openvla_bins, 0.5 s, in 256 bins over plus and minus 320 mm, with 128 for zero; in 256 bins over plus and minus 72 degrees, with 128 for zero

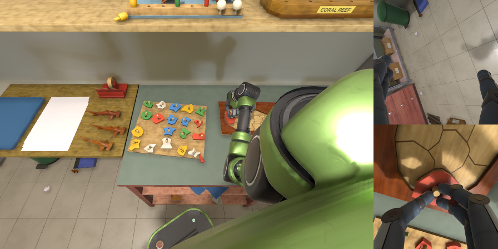R 248 -60 958, 3 60 80, 44 71 -55, 3, tips 0 -11 146, 12 12 147, -12 7 146. L -530 635 556, -43 9 90, 68 68 26, 126, tips 0 75 145, 12 -74 147, -12 -74 147. Base. Head -32 56. Camera 819, 0 -56 -83

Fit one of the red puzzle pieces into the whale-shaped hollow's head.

128 131 132 128 128 128 0 128 128 128 128 128 128 128 128 128 128 128 128 128 128 128 255 128 128 128 128 128 128 128 128 128 128 128 128 128 128
